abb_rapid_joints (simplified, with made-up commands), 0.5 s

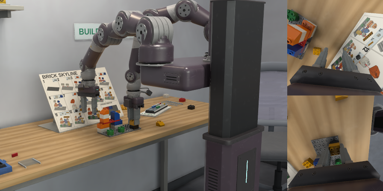R joints -24 57 32 77 1 13 -66, 417 -31 821, 0 0 -100, -100 1 0, 31. L joints -10 78 14 38 0 50 -58, 598 99 867, 0 0 -100, 92 38 0, 46. Torso joints 825. Base. Camera -775 1046 1261, 71 -68 -19, -69 -72 -1
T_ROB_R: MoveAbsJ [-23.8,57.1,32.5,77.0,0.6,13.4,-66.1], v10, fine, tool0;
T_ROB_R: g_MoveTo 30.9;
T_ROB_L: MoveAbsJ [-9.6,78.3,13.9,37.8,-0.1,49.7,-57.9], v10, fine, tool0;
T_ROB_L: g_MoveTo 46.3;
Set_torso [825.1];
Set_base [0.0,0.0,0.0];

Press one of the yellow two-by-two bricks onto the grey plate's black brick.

T_ROB_R: MoveAbsJ [-23.9,57.3,32.5,76.8,0.6,13.5,-66.1], v10, fine, tool0;
T_ROB_R: g_MoveTo 51.9;
T_ROB_L: MoveAbsJ [-9.6,78.0,14.2,38.1,-0.1,49.4,-57.9], v10, fine, tool0;
Set_base [-0.1,0.1,0.0];
